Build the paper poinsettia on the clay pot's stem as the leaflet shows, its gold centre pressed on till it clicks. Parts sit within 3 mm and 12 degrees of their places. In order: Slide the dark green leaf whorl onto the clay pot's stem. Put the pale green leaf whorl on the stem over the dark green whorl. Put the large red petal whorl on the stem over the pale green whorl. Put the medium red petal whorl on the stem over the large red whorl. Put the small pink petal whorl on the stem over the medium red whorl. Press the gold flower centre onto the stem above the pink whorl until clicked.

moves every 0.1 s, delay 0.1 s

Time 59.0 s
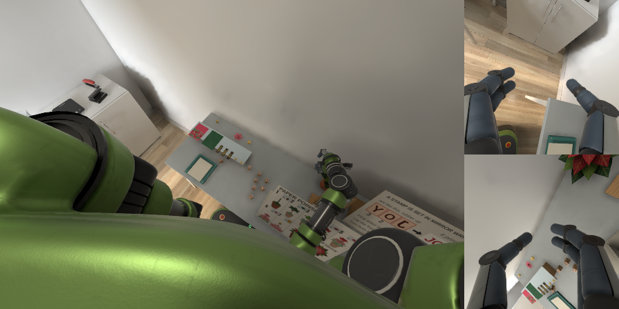C564 R604679330517583553502553415029t500476645i512522646m488523647e546654216 L355688321452574547532465588078t500547646i512452647m488452647e460655260

R447492520516500497500 L512501506508479494500t500490500i500511500m500511500
R457494517512500498500 L513501507508480495500t500496500i500510500m500510500
R470496512508499499500 L512501506508482496500t500490500i500512500m500512500
R483497507 L511501506506485497500t500495500i500505500m500505500
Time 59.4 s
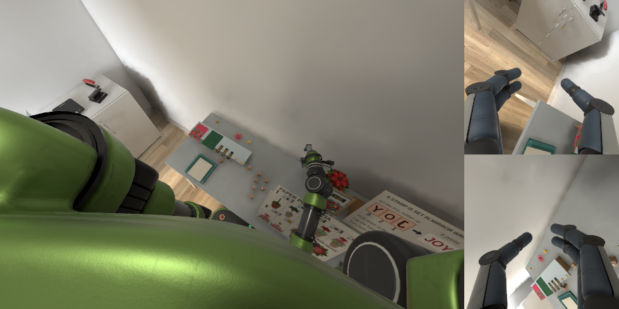C564 R589677336519574564503565424029t500476645i512522646m488523647e547652207 L358689324447574541509456590057t500538646i512464647m488464647e468654256

L508500504504489498500t500495500i500505500m500505500
R497499500501500500500 Lt500494499i500506499m500506499
Lt500498500i500502500m500502500
hold
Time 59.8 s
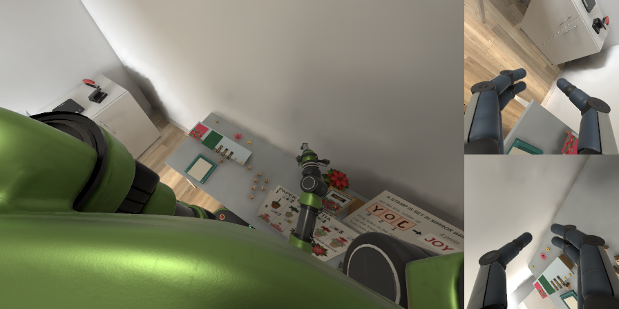C564 R587676337519573565504566425029t500476645i512522646m488523647e548652206 L360689325444573539500453589044t500531646i512470647m488470647e470653254

Lt500501500i500499500m500499500
hold
B500501500
B502506496
B507515490
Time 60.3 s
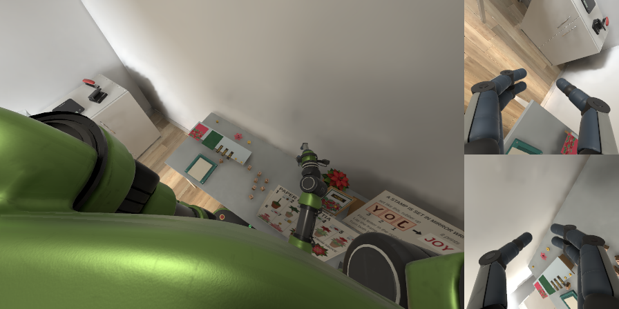C564 R587676337519573566504566425029t500476645i512522646m488523647e547652206 L360689325444573539500453588046t500532646i512469647m488469647e470653254

B512527482
B516538476
B520546470
B524552466
